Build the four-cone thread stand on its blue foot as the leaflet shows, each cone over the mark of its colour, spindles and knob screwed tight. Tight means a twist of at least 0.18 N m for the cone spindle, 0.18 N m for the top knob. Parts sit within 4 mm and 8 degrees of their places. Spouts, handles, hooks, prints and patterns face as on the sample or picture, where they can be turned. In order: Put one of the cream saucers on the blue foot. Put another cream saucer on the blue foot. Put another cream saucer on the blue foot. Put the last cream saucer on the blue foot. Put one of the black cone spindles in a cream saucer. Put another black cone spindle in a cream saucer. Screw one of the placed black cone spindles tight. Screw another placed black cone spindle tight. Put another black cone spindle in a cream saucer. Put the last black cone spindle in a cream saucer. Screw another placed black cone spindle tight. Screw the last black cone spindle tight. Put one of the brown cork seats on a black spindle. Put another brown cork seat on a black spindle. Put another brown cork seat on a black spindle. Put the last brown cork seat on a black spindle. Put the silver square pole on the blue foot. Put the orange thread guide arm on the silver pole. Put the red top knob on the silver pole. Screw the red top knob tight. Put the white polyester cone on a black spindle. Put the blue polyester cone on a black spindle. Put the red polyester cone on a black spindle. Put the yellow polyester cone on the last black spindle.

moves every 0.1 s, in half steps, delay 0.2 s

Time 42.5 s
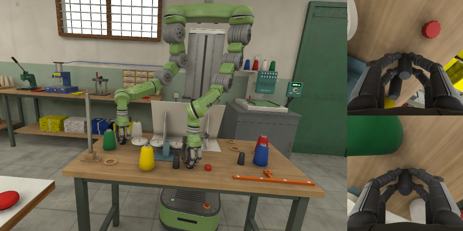C514 R435603500500600500440500580011t519487647i518515647m482515647r482485647e488512549 L530603443500600500546500411012t519513647i518485647m482485647r482514647e571513503

Rt500515492i500478488m500478489r500521489 Lt500488495i500514494m500516494r500487494
Rt499516492i500477488m500476488r500523488 Lt500483492i500523489m500524489r500480489
Rm500478489r500522489 Lt499488494i500518492m500518492r500483492
R501494502 L504492501t499489495r500484493
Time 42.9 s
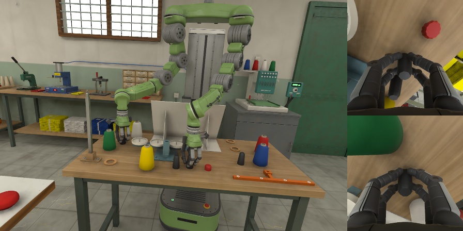C514 R435603500500600500440500580006t519490646i518512645m482512646r482488645e488512549 L530603444500600500546500411007t519510646i518487646m482486646r482512646e571513503

R501490502 L504484501
R502480500500498500500 L501472502500494500500
R502470500502496500500 L501462504500482500500
R505462497500490500500 L499452510500464500500
